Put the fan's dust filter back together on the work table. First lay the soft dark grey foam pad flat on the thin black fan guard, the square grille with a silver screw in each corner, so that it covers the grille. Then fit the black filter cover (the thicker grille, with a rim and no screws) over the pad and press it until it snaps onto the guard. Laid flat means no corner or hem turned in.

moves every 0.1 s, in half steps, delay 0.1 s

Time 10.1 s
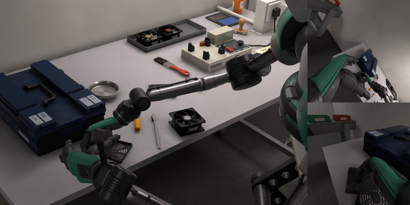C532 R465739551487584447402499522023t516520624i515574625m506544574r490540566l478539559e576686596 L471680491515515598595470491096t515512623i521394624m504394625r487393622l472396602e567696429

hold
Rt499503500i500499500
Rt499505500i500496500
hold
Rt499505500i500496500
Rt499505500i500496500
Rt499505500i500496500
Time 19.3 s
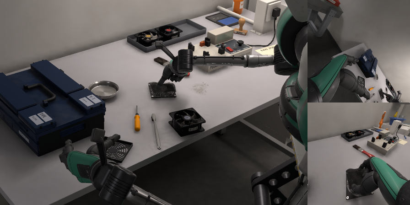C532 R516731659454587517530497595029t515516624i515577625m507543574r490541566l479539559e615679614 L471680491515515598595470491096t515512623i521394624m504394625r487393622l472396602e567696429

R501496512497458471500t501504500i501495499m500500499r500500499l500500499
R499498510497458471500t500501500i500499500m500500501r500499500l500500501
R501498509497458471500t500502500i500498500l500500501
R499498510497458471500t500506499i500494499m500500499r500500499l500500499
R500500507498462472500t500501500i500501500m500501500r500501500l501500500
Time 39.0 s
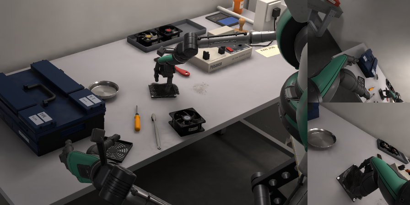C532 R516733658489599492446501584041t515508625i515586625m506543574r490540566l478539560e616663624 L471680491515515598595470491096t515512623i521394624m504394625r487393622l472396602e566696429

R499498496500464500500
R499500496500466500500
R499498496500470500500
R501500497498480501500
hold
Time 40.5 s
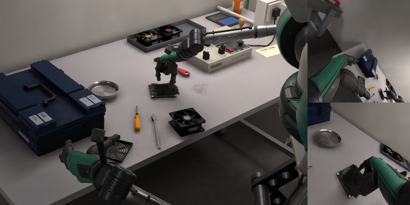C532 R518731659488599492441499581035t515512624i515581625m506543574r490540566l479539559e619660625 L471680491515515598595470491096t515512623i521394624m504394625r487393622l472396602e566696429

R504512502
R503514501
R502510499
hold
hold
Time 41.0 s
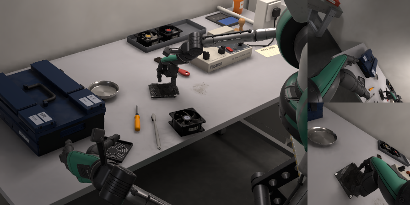C532 R519733659488599492445500583036t515512624i515582625m506543575r490540566l479539560e619662625 L471680491515515598595470491096t515512623i521394624m504394625r487393622l472396602e566696429

R500500500
hold
Rt500498500i500501500
R500502500
R500508500
R500514500
R500518500
R499516498
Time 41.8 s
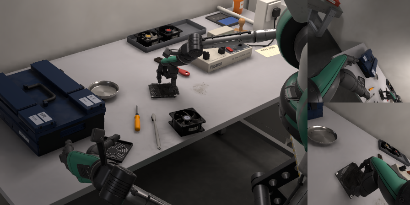C532 R519736659488599492445500583038t515510624i515583625m506543575r490540566l479539560e618663624 L471680491515515598595470491096t515512623i521394624m504394625r487393622l472396602e566696429

R499514498
R500510500
R501508497499502498500
R498506494499504498500i500501500
R497506492499506498500
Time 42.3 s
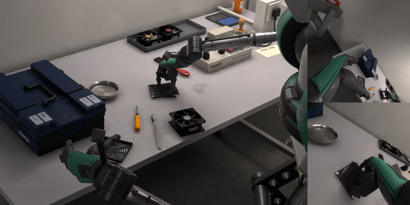C532 R518737659488599493446499584039t515510624i515584625m506543575r490540566l479539560e618665623 L471680491515515598595470491096t515512623i521394624m504394625r487393622l472396602e566696429

R494506492499506498500
R496506491499508498500t500500501
R496506493500510500500
R497506495499512498500
R496506498499512498500t501501500
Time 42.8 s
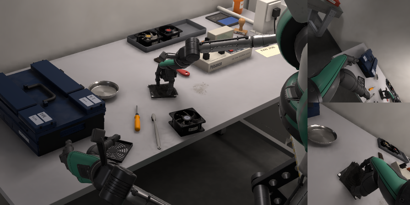C532 R517737657487599494451499587040t514509625i515584625m506543575r490540566l479539560e616667622 L471680491515515598595470491096t515512623i521394624m504394625r487393622l472396602e566696429

R496506501500510500500t501502500i500496501m500500499l500500499
R498506504500510500500t501507499i501492500m500500497r500500497l500500498
R499506506500510500500t501508500i501491500l501500497
R503506505499512498500m500500497r500500497
R505504504499512498500t500505500i500495500m500500497r500500497l501501497
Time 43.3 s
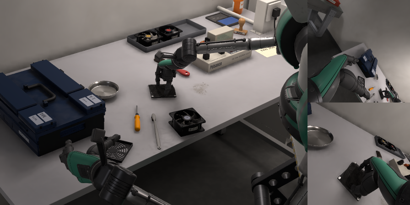C532 R516737658487599495460500592029t516516625i516576625m506544572r490540563l479539557e614670621 L471680491515515598595470491096t515512623i521394624m504394625r487393622l472396602e566696429

R506506501500512500500m500500497r500500497
R504506499500512500500i499498500m500500497r500501498
R503506498500512500500i500498500m500500499
R503506498499510498500m500500501r500501501l500500501
Rt500501500m500500502
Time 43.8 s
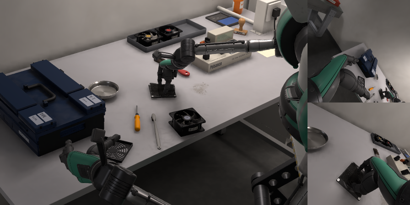C532 R517737658486599496469500595025t515519624i516574625m506544568r490541561l479540555e614671620 L471680491515515598595470491096t515512623i521394624m504394625r487393622l472396602e566696429

Ri500499500m500500502r500500502l500500502
Rm500500502
hold
Rr500500501l500499501
Rm500500501
Rm500500501
R502504499500498500500t499499500i499501500m500500501r500500501l500500501
R502504499500494500500t499496500i499505500m500500502r500500502
R502504499499492498500t500494500i500507500m500500502l500500502
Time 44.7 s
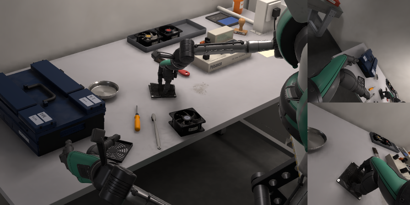C532 R517737658486599496469500595025t515519624i515574625m506543572r491541564l479539558e614671620 L471680491515515598595470491096t515512623i521394624m504394625r487393622l472396602e566696429

R502504499499492498500t500493500i500507500m500500502
R500502500i500506500
Rt500496500
Ri500503500
hold
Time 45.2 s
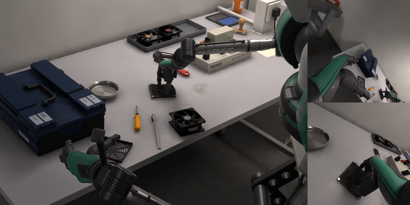C532 R517737658487599495465500594036t515511624i515582625m506543574r490541566l478539560e614671621 L471680491515515598595470491096t515512623i521394624m504394625r487393622l472396602e566696429

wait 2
R503502501500502500500i500501500
R503502501500504500500
R502502499500506500500
R502502499500506500500t499500500
Ri500500501
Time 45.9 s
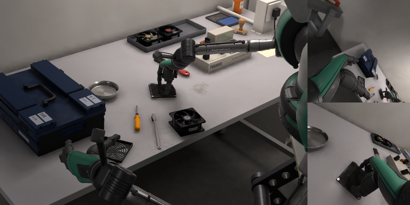C532 R517737658487599496468500595038t515510624i515584625m506543574r490541566l478539560e614671620 L471680491515515598595470491096t515512623i521394624m504394625r487393622l472396602e566696429

Ri500499501
R500500500t500501500
R500498500t500503500i500496500l501500499
R500496500t500502500i500497499
R500494500t500500501i500500499
R500490500t500498500i500503500
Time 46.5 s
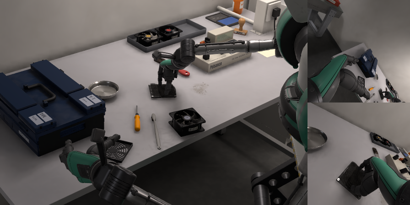C532 R517737658487599496469500595035t515512624i515581625m506543574r491541566l479539559e614671620 L471680491515515598595470491096t515512623i521394624m504394625r487393622l472396602e566696429

R500488500l500500501
R500488500
R500490500t500499500
R500492500
hold
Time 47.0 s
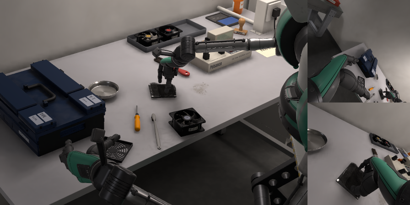C532 R517734658487599496469500595039t515510624i515584626m506543574r491541566l479539560e615670621 L471680491515515598595470491096t515512623i521394624m504394625r487393622l472396602e566696429

hold
hold
R500488500
R500474500
R500454500
R498442494t500496500i500503500
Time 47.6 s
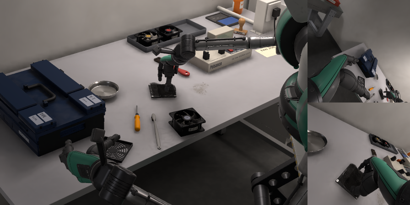C532 R517731658487599496469500595039t515510624i515584626m506543574r491541566l479539560e615668622 L471680491515515598595470491096t515512623i521394624m504394625r487393622l472396602e566696429

R491434475497492502500t500491500i500509500
R479434454493486504500t500486500i500514500
R471442431491478508500t500483499i500517499e506482508
R465448418489474509500t500486498i500513498
R462460407489470509500
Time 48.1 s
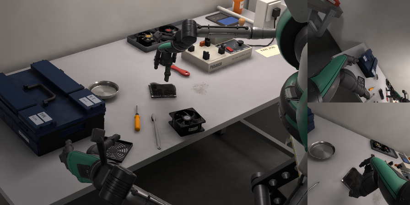C532 R513715648484598491458502591065t515493624i515602625m506543574r491541566l479539560e617663624 L471680491515515598595470491096t515512623i521394624m504394625r487393622l472396602e566696429

R457466403488470511500
R457480399489468512500
R455486400489468512500e482508498
R457496399489468512500e478512496
R455498400486470512500e473518492
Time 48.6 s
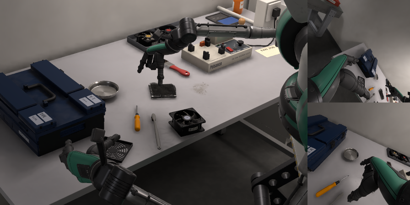C532 R501709620479595476434504575072t515488623i515606624m506543574r491541566l479539560e613665624 L471680491515515598595470491096t515512623i521394624m504394625r487393622l472396602e566696429

R456506397486468512500
R454508398489468512500
R457516399489470512500
R455520400489472512500
R456528402488472511500
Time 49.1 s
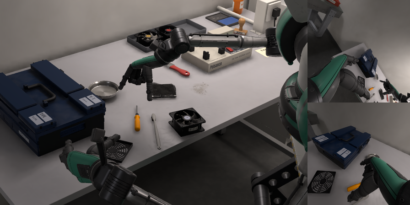C532 R489711594478589461416503554072t515488623i515606624m506543574r491541566l479539560e604674618 L471680491515515598595470491096t515512623i521394624m504394625r487393622l472396602e566696429

R457536403489474509500
R460546407491476508500
R463556412491480508500
R467562426493484507500
R476566442494488506500
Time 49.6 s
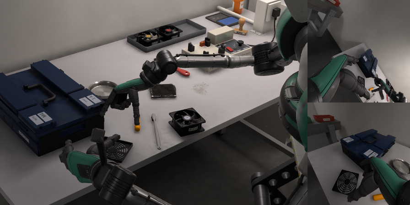C532 R479723572481585450407501537072t515488623i515606624m506543574r491541566l479539560e594685608 L471680491515515598595470491096t515512623i521394624m504394625r487393622l472396602e566696429

R485564467498492504500
R495558489
R500536500
R503516501
hold
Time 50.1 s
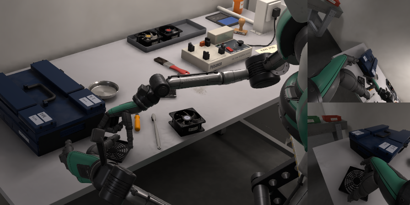C532 R477734567481584449406499533072t515488623i515606624m506543574r491541566l479539560e592688603 L471680491515515598595470491096t515512623i521394624m504394625r487393622l472396602e566696429

hold
hold
R501502502
R501506502
R501508502
R500510500
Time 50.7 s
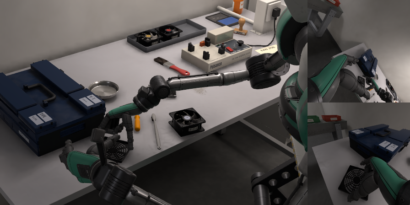C532 R477735567481584449406499533072t515488623i515606624m506543574r491541566l479539560e593689603 L471680491515515598595470491096t515512623i521394624m504394625r487393622l472396602e566696429

R500510500
R500510500501500502500
R500510500
R500510500
R500510500
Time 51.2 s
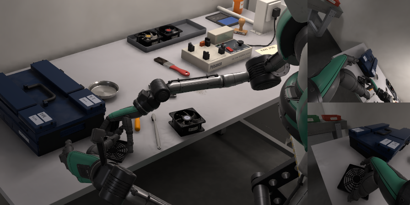C532 R477738567481584449406499533072t515488623i515606624m506543574r491541566l479539560e593689602 L471680491515515598595470491096t515512623i521394624m504394625r487393622l472396602e566696429

R500510500
R500510500
R500510500
R500510500
R502498499
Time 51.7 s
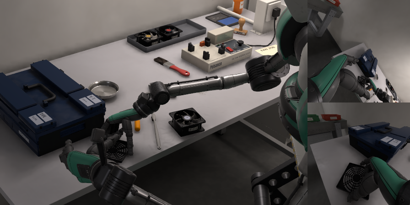C532 R477740568481584449406499533073t516486622i515606624m506543574r491541566l479539560e592690601 L471680491515515598595470491096t515512623i521394624m504394625r487393622l472396602e566696429

R502498499t499502501
hold
Rt500501500
hold
hold
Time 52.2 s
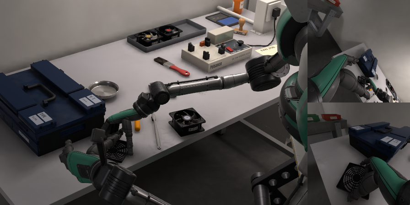C532 R477740568481584449406499533072t515488623i515606624m506543574r491541566l479539560e593690602 L471680491515515598595470491096t515512623i521394624m504394625r487393622l472396602e566696429

Rt499509502i500496502
Rt499511502i500490502
Rt499507502i500494502
Rt499511502i500496501m500500499l500500499
Rt500518503i500492502m500500497r499500497l500500497
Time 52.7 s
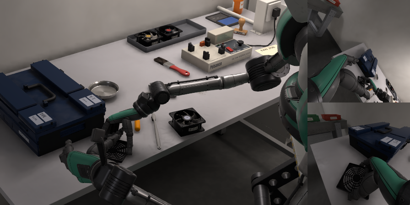C532 R477740568481584449406499533066t516491624i515602625m506543574r491541566l479539560e593690602 L471680491515515598595470491096t515512623i521394624m504394625r487393622l472396602e566696429

Rt500521503i500488503
Ri500487503m500500497l501500497
Rt499519502i500484504m500500497r500500497l501501497
Rm500500497
Ri500485503m500500497r500500497l500500498
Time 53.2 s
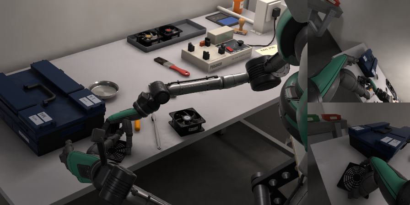C532 R477739568481584449406499533064t516493624i515602625m506544569r490541561l479540555e593690602 L471680491515515598595470491096t515512623i521394624m504394625r487393622l472396602e566696429

Rm500500497r500501497l500500498
Lt500499501i500501501m500502500r500502500l500501501
R502490499t499520502m500500497r500501497l500501498 L499502510503506515500t500493501i500507501m500507500r500507500l500505503
R502474499 L500506522505514533500t500489501i500512501m500512500r500512500l500508504
R499460498499500498500 L499510532507520546500t500485501i500514501m500512500r500512500l500508504
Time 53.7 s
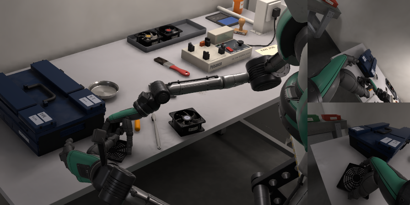C532 R477736568481584449406498534065t515492624i515600625m506544565r490541557l478541552e593689602 L471681493518516597597484484085t515503624i521404626m504403625r487402622l472402606e566697431

R501454497498498497500t501521502m500501498r500501499l500501499 L500510536507522553500t500487500i500512500m500512500r500512500l501508504
R502450492494498494500 L501512538506522556500t500488500i500511500m500512500r500512500l501507503e483496526
R503448486490498492500 L502512539507524558500t500487500i500511500m500512500r500512500l500510502e476490514
R506448477484498484500 L501512538509524557500t500487500i500511500m500512500r500512500l500512501e466484511
R508446468478496478500 L501512538509524557500t500496500i500501500m500501500r500506500l500508500e460478512
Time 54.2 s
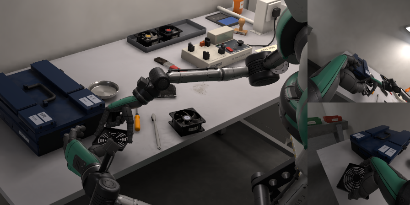C532 R478724564488581442406509532065t516492624i515600625m506545563r490542557l478541551e591687605 L472684503530521593589531465047t515484624i521422626m504421625r488421622l473418609e561695436

R509444463474496476500 L501512540507522558500t501483497i500508499m500504499r500505500l500507500e456472510
R511446462473496474500 L503514541507522558500t499500500i500504500m500504500l500501500e451468520
R512448461473496474500 L504516543507522558500t500499500m500505500r500503500l500504500
R511446459473496474500 L508516548507524558500t500502501i500501500m500500501l500502500
R511448459473496474500 L512524557506524556500t500501500m500502500
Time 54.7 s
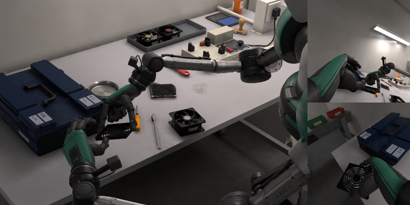C532 R482710553506566425409535524065t516492624i515600625m506545563r490542557l478541551e584684604 L473688514535531588555570454040t515480624i521426625m504424626r488425622l473423609e550687444

R509448460473496474500 L517530565506522552500t500501500
R509456467478496478500 L522532565504518543500i500499500
R508464473482496483500 L522530558505512533500
R504478485489498491500 L516520535503508519500
R502490492 L507510514
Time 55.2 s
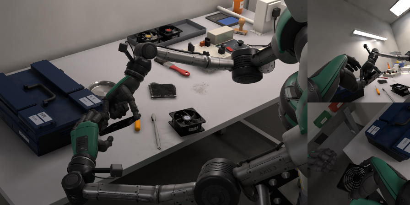C532 R484701546516552416415550515065t516492624i515600625m506545563r490542557l478541551e579684601 L477695526536537586528583452040t515481624i521426625m504426625r488425622l473423609e541678456

R501498497499500498500
hold
hold
L506506513
L512512526
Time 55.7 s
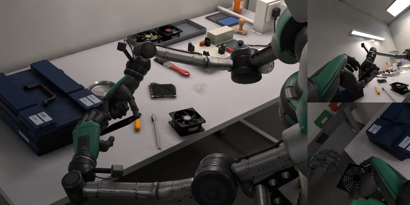C532 R484701546517551416415551515065t516492624i515600625m506545563r490542557l478541551e578684601 L478696528536537585527583452040t515481624i521426625m504426625r488425622l473423609e541677457

L518514534
L517514537498498501500t500498500i500502500m500503500r500503500l500502500e511514502
L518514534t500496500i500505500m500505500r500505500l500504500e509512499
L514514529t500496500m500505500r500505500l500504500e504508499
L509508518t500496500i500505500m500505500r500505500l500504500
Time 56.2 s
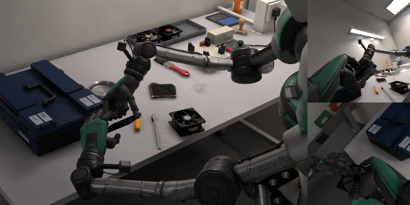C532 R484701546517552416415551515065t516492624i515600625m506545563r490542557l478541551e578684601 L482700536536538585527583451032t515477624i521430625m504431625r488430622l473427609e543680458

Lt500496500i500504500l500504500
L501500502
Li500501500r500505500l500506500
Lt500493498i500504499m500503499r500506500l500507500
Lt500497500i500505500m500505500r500504500l500504500
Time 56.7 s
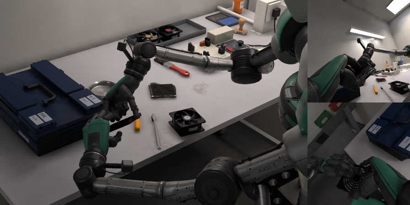C532 R484701546517552416415551515065t516492624i515600625m506545563r490542557l478541551e578684601 L482700536535538585527583451022t515471623i521435625m504435625r488437622l473435609e543680458

Lt500497500i500504500r500505500l500505500
Lt500499501i500503500m500504500r500505500l500505500
Lt500497500i500504500m500505500r500505500l500505500
Lt500497500i500504500r500505500l500506500
Lt500496500i500504500m500504500r500505500l500506500
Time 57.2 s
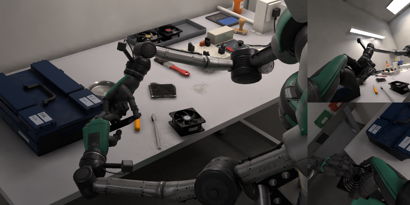C532 R484701546517552416415551515065t516492624i515600625m506545563r490542557l478541551e578684601 L482700536535538585527583451012t515468624i521441625m504442625r488443622l472442609e543680458

Li500504500m500505500r500505500l500506500
Rt502521502r500501499 Lt500496500i500504500m500505500r500505500
Lt500496500i500504500m500505500
Lt500496500i500505500m500504500
Lt500496500i500505500
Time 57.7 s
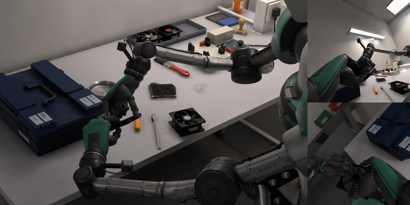C532 R484701546517551416415551515065t517493624i515601625m506545563r490543556l478541551e578684601 L482700536535538585527583451001t515463624i521447626m504448625r488449622l472447609e543680458

Rt499521502i499488503 Lt500499500i500502500m499500500r500501500l500502500
Lt500493498i500503498m500501499r500503500l500504500
Lt501486495i499505497m500502498
Lt502483493i499508496m501504498
Lt502485494
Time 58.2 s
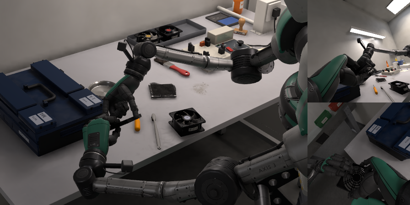C532 R484701546517551416415551514064t516494624i514602625m506545563r490543556l478541551e578684601 L482700536535538585527583451000t515461623i521447625m504449624r487451622l472450610e543680458

Li500509497m500504499r500502500l501502499
hold
Lm500504498
Rt499519502i501486503 Lr501503498
hold
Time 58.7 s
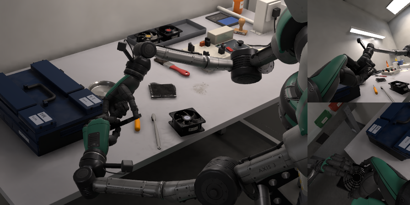C532 R484701546517551416415551514064t516494624i515602625m506545563r490543556l478541551e578684601 L482700536535538585527583451000t515461624i521448625m504450624r487453622l473451609e543680458

Rt499515502i500489503
Rt500505501i499496501 Lr500502499l499500500
Rt501499500i499500500
Rt501499500i500501500
Rt500499500i499502499
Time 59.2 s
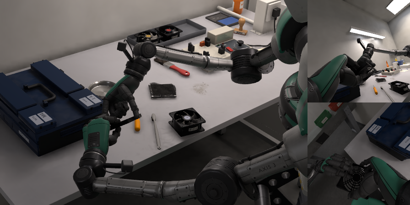C532 R484701546517551416415551514068t517491623i515603625m506545563r490543556l478541551e578684601 L482700536535538585527583451000t516461624i522448625m504450624r487453622l472451609e543680458

Rt500499500i500502499
Rt500495499i500503499m500500502r500499501l500499501
Rt499496499m500499506r500500503l500499504
Ri500504499m500498507r500499504l500499503
Rt499501500m500499507r500497504l501498504
Ri500501500m500500505r500498506l501499504
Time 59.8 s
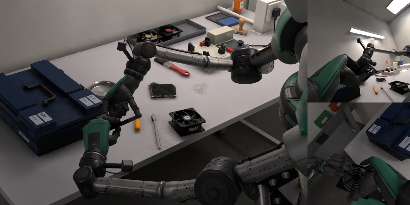C532 R484701546517552416415551515073t516486622i515605624m506543569r490542559l478540554e578684601 L482700536535538585527583451000t516461624i522448625m504450624r487453621l472451609e543680458

Rm500501504r500500504l501499504
Rr500501504
Rr500500502l500500502
hold
Rr500499501
hold
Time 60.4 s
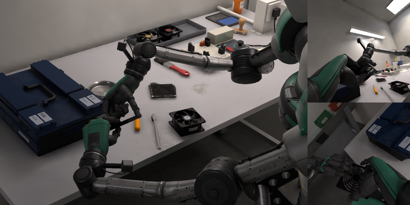C532 R484701546517552416415551515072t515488623i515606623m506544574r490540566l478539560e578684601 L482700536535538585527583451000t516461624i522448625m504450624r487453621l472451609e543680458

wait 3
R500498500
R494488506
R489476512 L500498500501500497500
R480460521 L500498500499498491500
R473452525 L500500500496494483500
R473446525505500504500 L501502497492490469500
R482450519508502509500 L501502497489486455500
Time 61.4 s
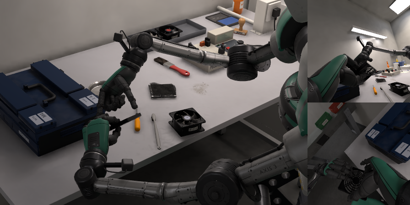C532 R479693550517552416415551515072t515488623i515606623m506544574r490540566l478539560e573680602 L482700536536537585535580451000t516461624i522448625m504450624r487453621l472451609e546684456

R494460509512502514500 L499502498485482438500
R504472499517504518500 L500504500483480425500i499509496l501500500
R512482492520504523500 L499504498482480416500e534528443
R517490486522506526500 L501504497479480411500
R521494481525506527500 L500504500478480409500
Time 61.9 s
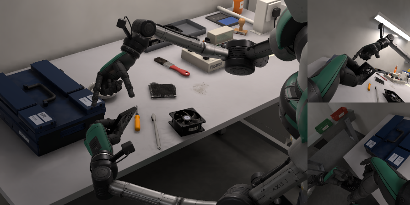C532 R479686551504566425409533524072t515488623i515606623m506544574r490540566l478539560e576678605 L482701536542524587582530452000t516461624i522448625m504450624r487453621l473451609e555692444

R523494480526506528500 L500504500478482406500
R526494481526504528500 L500504500478484406500
R524498482523504528500 L499504498477486407500
R521502481522504526500 L500506500477488407500
R519506482521504524500 L499506498477488407500e457454483
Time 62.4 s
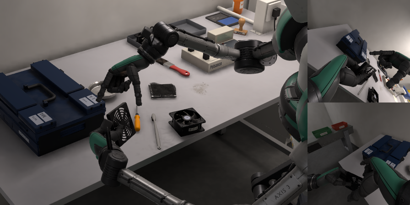C532 R484685547485578440406507532072t515488623i515606623m506544574r490540566l478539560e583680608 L482701536543509590585461464000t516461624i522448625m504450624r487453621l473451609e550686433

R516512484519504521500 L499506498477492412500
R514522488516502516500 L499504498480494420500
R506530494511502512500 L502502499482496430500
R501536497 L500500500485496441500
R499534498502500503500 L501500502489498455500
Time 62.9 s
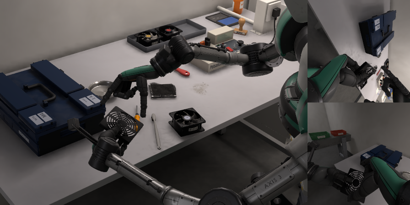C532 R486690545472583451407488535072t515488623i515606623m506544574r490540566l478539560e588683608 L482702536538496592540411479000t516461624i522448625m504450624r487453621l473451609e541677435

R497528499 L501502502492500467500
R498520501 L500500500495500482500
R498514501 L500498500
hold
hold
